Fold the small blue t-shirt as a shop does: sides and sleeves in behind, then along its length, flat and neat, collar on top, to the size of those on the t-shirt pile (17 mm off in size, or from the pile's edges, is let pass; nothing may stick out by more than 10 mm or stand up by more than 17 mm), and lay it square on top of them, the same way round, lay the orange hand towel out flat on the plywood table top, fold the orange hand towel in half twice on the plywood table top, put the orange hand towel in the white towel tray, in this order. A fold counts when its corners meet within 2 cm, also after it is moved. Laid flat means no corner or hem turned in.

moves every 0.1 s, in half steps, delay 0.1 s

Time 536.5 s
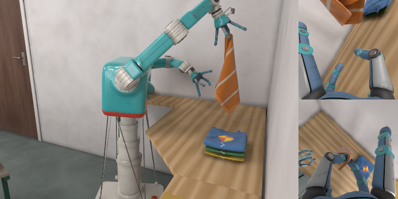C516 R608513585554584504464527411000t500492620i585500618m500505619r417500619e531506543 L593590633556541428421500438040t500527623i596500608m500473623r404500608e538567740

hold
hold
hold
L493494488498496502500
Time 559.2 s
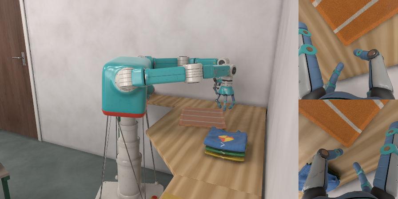C516 R610610584500600500595500468036t500476623i596500609m500525623r404500609e553553539 L626610660500600500400500506036t500525623i596500609m500475623r405500610e562562695

L498498502
hold
hold
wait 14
R500512498502500502500 L500512498500500502500
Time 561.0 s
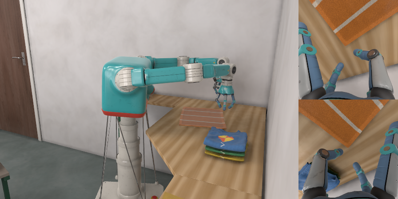C516 R610610584500600500595500468036t500476623i596500609m500525623r404500609e553553539 L626610660500600500400500506036t500525623i596500609m500475623r405500610e562562695

R500532498t500499500e504514506 L500530494500502504500m500499500
R502550498502500504500 L501550490502504506500
R502560498502498506500m500501500 L503560488502504506500t500501500
R500562498502498508500 L503562488500502506500
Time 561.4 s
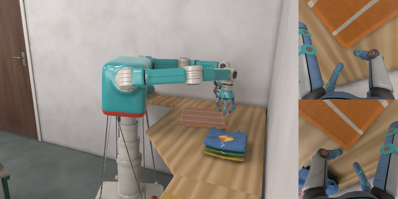C516 R610618584497600501595503468037t500475623i596500609m500525623r404500609e553556540 L627618659497600501400497508037t500525623i596500609m500475623r405500610e563565692

R500556498502500506500t500499500 L503556490500502506500t500501500m500499500
R500548498502500504500 L500548492500502506500t500501500
R500544498m500501500 L500542492500502504500
R500536498502500502500 L500534496500502502500
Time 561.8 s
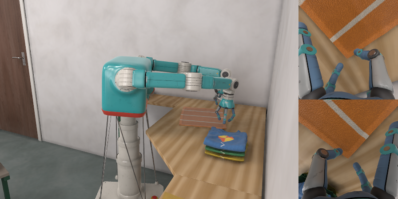C516 R611630583493600502595508469038t500474623i596500609m500526623r404500609e553565544 L627630656492600500401492510039t500526623i596500609m500474623r405500610e563571682

R498528500 L498530498
R498522500 L498524500
R498518502 L498520500
R498514500 L498514500
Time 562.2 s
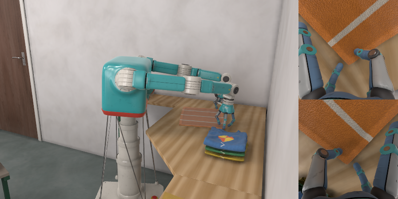C516 R611637583492600503595509469039t500474623i596500609m500526623r404500609e553570546 L628637656491600500401491510039t500526623i596500609m500474623r405500610e563574675

R498512500 L498512500
R498506500 L498506500
R498502500 Lm500499500
hold
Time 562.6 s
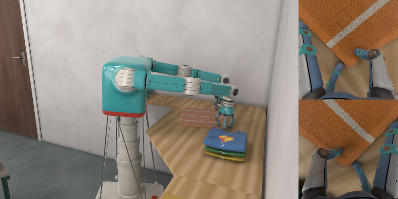C516 R611639583492600503595508469039t500474623i596500609m500526622r404500609e553572547 L628639656492600501401492510038t500526623i596500609m500475623r405500610e562575671

hold
Rm500501501 Lm500498501
hold
Rt500502500m500499501 Lt500498500m500501501r499500499
R496500502t500505499m500495499r501500501 Lt500496499m500504499e501506514
R492502504t500511496i498500502m500486495r503500503 L492502502t500490497i498500502m500512496r501500501
Rt500518491i496500504m500475488r505500504 L490500503t500483492i496500503m500523489r503500502
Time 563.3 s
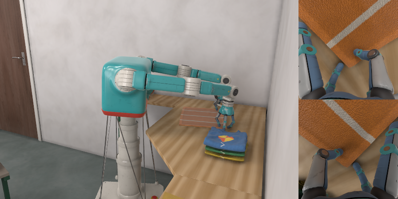C516 R611639583492600503595508469034t500476623i596500609m500524622r404500609e553572547 L628639656492600501401492510034t500524623i596500609m500476622r406500610e562575672

R492498502t500524486i494500505m500468480r505500504 L490498503t500477487i494500505m500531481r505500504
R492496500t500520488i494500505m500474482r505500504 L492496500t500479487i494500504m500527481r506500504
R492496502t500513493i495500504m500483489r505500504 L492496500t500486493i495500504m500518489r505500504
R494496504t500513493i495500504r506500504 L492496502t500487493i494500504r506500504
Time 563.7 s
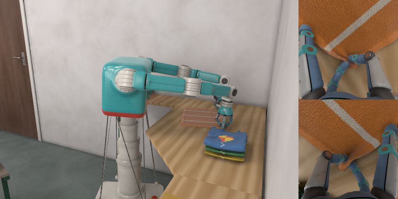C516 R609640584492600503595509469002t500491616i590500614m500506614r410500613e553572545 L626640656491600501401491510002t500509616i589500614m500494614r411500614e562577680

R494496502t500515492m500481488r506500504 L492496502t500485491i494500504m500520487r506500504
R492496502t500517490i497500502m500480487r506500504 L494496502t500483489i494500504m500521486r504500503
R492498502t500517491m500481489r506500503e502492498 L494496502t500483491i494500503m500519489r504500503
R492498502t500517491m500481489r505500503 L492498500t500484491m500518489
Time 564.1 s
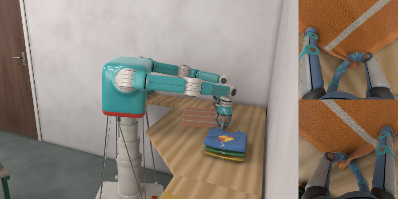C516 R608640584492600503595509469001t500491620i585500617m500505617r417500619e553571544 L625640656491600501401491510002t500510620i583500619m500495617r416500618e562577684

R494496502t500519489i499500501m500479486r504500502 L492498502t500481488m500522485r499500499
R492498502t500520487i498500501m500477484r504500502 L492500502t500480487i496500502m500523483
Rt500519487i499500501m500478484 L492500502i496500502
R496498502t500517488m500478485 Lt500481487i496500502
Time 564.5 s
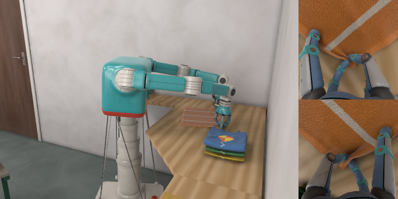C516 R607640584492600503595509469002t500492622i584500618m500506619r422500621e553570543 L624640656492600500401492510001t500509621i579500620m500494619r419500620e562577686

Rt500517489i502500499m500479486r502500501 Lm500523483
Lt500482487m500522483
Rt500520486m500476481 Lt500480485m500525480
Rt500522483m500473477 Lt500479484m500527478
R496500502t500523483m500472476r501500500 Lm500527477
Lt500478483
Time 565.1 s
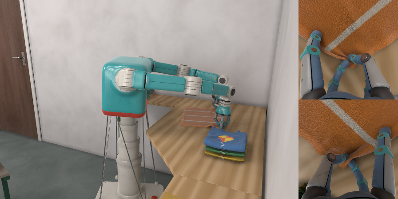C516 R607640585492600503595509469002t500492622i584500618m500506620r424500622e553570542 L623639656491600500401491510001t500508621i577500621m500494619r419500620e562577687

R498498500
hold
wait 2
R498494500 L496494502
R496488500498500498500 L494488502502500498500
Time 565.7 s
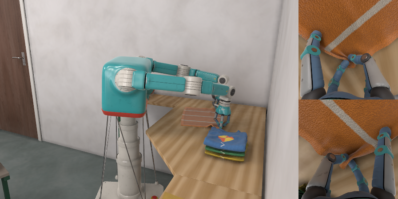C516 R607640585492600503595509469001t500492622i584500618m500506619r425500622e553570542 L623639656491600500401491510001t500508621i577500621m500494619r419500620e562577687

R494478502496500496500 L492480502500500496500
R490470501 L490472501500500494500
R486468503498500496500 L486466503500500494500
R484468503498500494500 L482466503498500496500
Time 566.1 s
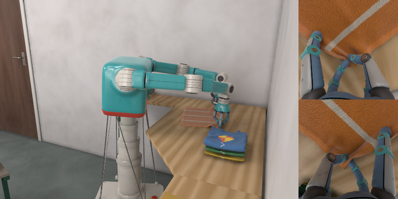C516 R605635585494600501595506469001t500492622i584500618m500506620r425500622e553567540 L622635657494600501401494510001t500508621i576500622m500494619r419500620e562576692

R480466505498500494500 L478464503498500496500
R476462507498500494500 L474464505498500494500
R467458508498500494500 L468460506498500494500
R459458510498500494500 L461458510498500494500
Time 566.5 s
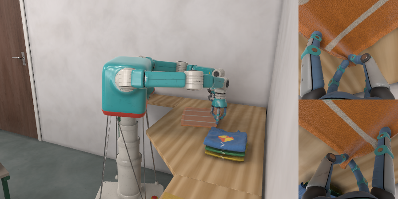C516 R600627586499600500595501468001t500492622i584500618m500507620r425500622e553560533 L616627658499600500401499510001t500508621i576500622m500494619r419500620e560572704

R457462510500500494500 L457462510500500494500
R455468509500500494500e493468476 L453468509500500494500
R453474509498500494500 L451474509498500492500
R451480511498500494500 L451478511498500492500
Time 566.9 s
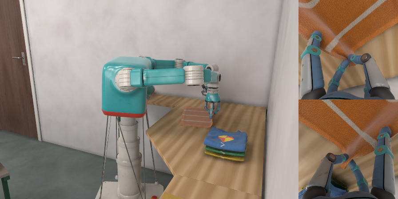C516 R592621588503600499595497469001t500492622i584500618m500507620r425500622e552555529 L608621660503600500401503510001t500508621i576500622m500494619r419500620e557569712

R449484513498498492500 L451482511498500492500
R449486511498500492500 L449486511498500494500
R449490511498500492500 L449490511498500494500m500528476
R451492511498500492500 L451494511496500492500
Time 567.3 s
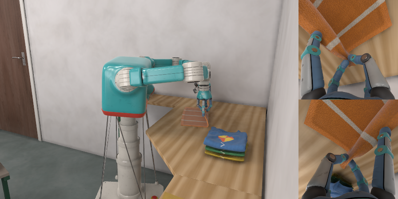C516 R581618590509600498595491469001t500492622i584500618m500507620r425500622e551550525 L597618662509600499401509510001t500508621i576500622m500494619r419500620e552568722

R453500511498500492500 L453500509496500492500
R453508511498500492500t500522483e500490506 L455506509498502492500
R455514511498500492500e501492512 L455514509498502492500
R457516510498500492500 L457518510498500492500
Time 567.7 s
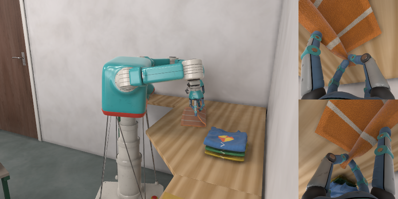C516 R570620593516599497594484469001t500492621i584500618m500507620r425500622e550547526 L586620665517599496402517511001t500508621i576500622m500494619r419500620e545567732

R461520510498500492500 L459520508498500494500
R465520508498500494500 L465520508498500494500
R469520508498500494500 L470520506498500494500
R472520506498500494500 L472520506500500494500
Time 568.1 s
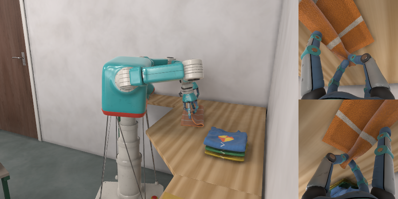C516 R563625595521598496593478469001t500492621i584500618m500507620r425500622e551549529 L579625666521598495403522510001t500508621i576500622m500494620r419500620e541569737

R474520505498500494500 L474520507500500494500
R478520505498500496500 L478520505498500496500
R484516505 L484516503
R488512503500500498500 L488512503500500498500
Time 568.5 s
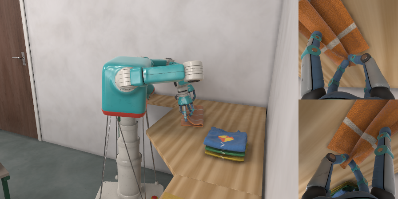C516 R559629596524597495592475469001t500492621i584500618m500507620r425500622e552551531 L575629667524597495404525510001t500508621i576500622m500494620r419500620e538571739

hold
R496500500
hold
hold
hold
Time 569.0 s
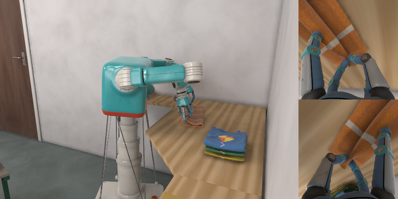C516 R558630596525597495592475469001t500492621i584500618m500507620r425500622e552552532 L574630668525597495404525510001t500508621i576500622m500494620r419500620e538572739

R504498498 L504500498
R508502496 L508502498
R508506496 L510506499
R508508496 L508508500
R504510498 L504512500
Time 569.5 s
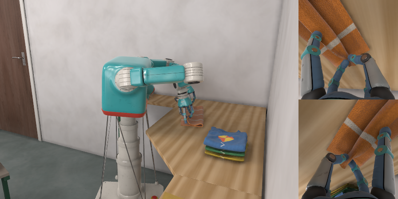C516 R559631595525597495592475469001t500492621i584500618m500507620r425500622e552553531 L576631667525597495404525510001t500508621i576500622m500494620r419500620e538573739

R500512500 L502512500
R498512500 L500512500
R498508500 L498508500
R498504500 L498504500
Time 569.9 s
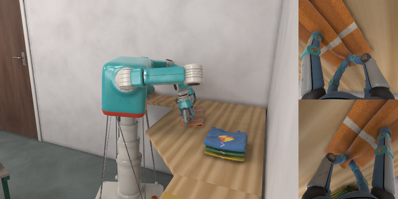C516 R560634595525597495592475469001t500492621i584500618m500507620r425500622e552555531 L577634667525597495404525510001t500508621i576500622m500494620r419500620e538574738

hold
hold
L498496500
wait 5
R496496502498496500500 L496496502500504498500
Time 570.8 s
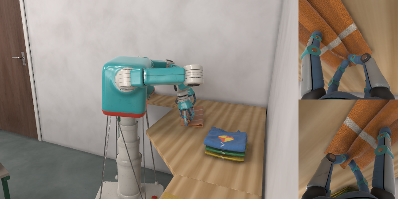C516 R560635595525597495592475469001t500492621i584500618m500507620r425500622e552555531 L576635667525597495404525510001t500508621i576500622m500494620r419500620e538575738

R494496502496490500500 L494494502502508498500
R492496502496486500500 L492496502504512498500
R490496501496484500500 L490496501504516500500
R488496503496486500500e502488508 L488496501504516500500
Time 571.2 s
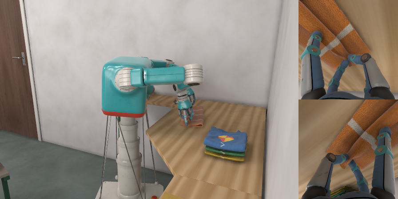C516 R559635595525597494594474478001t500492621i584500618m500507620r425500622e552554532 L575635667525597495405526519001t500508621i576500622m500494620r419500620e538574739

R488496503496488500500t500521484m500472477 L490494503504512500500t500479484m500527477
R490496501498490502500t500520485m500474479 L490494503502508500500t500480485m500526478
R492494502t500517488m500477483 L490494501502506500500t500482487m500523482
R492496502500496502500t500513492m500483489 L490498499502506500500t500486491m500518488r497500498
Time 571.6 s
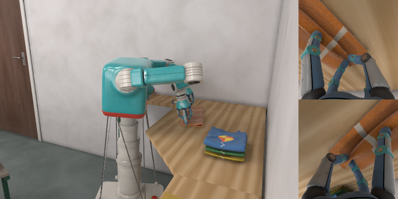C516 R557634596525597495596474485002t500492621i584500618m500507620r425500622e552553533 L573634668525597495407525526001t500508621i576500622m500494620r419500620e537573740

R492496502t500511493m500486491 L494498502t500488493m500516490r496500498
R494496502500496500500t500507496i503500498m500491495r495500498 L494496502500504500500t500492495i505500498m500511494
R494496502500496500500t500499499i507500495m500501500r488500494 L492496502t500501499i513500493m500499500r492500494
R492496502t500492501m500509503r482500489 L492496502500502502500t500508501i516500490m500490503r489500492
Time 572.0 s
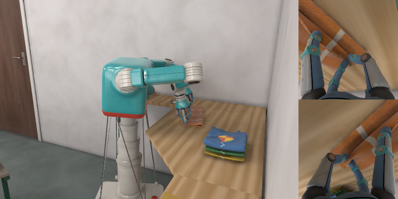C516 R555634596525597495596475488004t500490622i587500616m500507620r420500620e552553533 L572634668525597494408525529003t500510622i580500620m500493620r415500618e537573740

R492496502498498502500t500493501i509500492m500510503 L492496502502502502500i513500491m500489503r491500493
R492496502t500489501i507500494m500514503r490500493 L492494502t500510502i509500493m500486503r492500494
R490494503500498502500t500495500i506500495m500507501r494500495 L490494501t500505501i506500495m500493501r495500496
R486492503t500496500i505500495m500506500 L486492503502500502500t500505500m500495500
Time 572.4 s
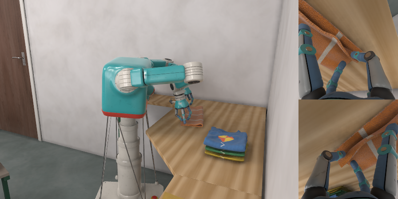C516 R554634596524597495596476489024t500481623i593500612m500518623r406500610e552553534 L570633669524597495408524530023t500518623i593500611m500482623r406500610e537573740

R482490503500500504500t500497500i503500497m500504500 L482490503502502504500t500503500m500497500
R480486505502500506500 L480486503502502506500t500503500m500497500
R480482505502500506500t500497500i503500497m500503500 L480482503502500508500t500503500i501500499m500497500
R484480503502500508500i503500497 L484478503502498508500
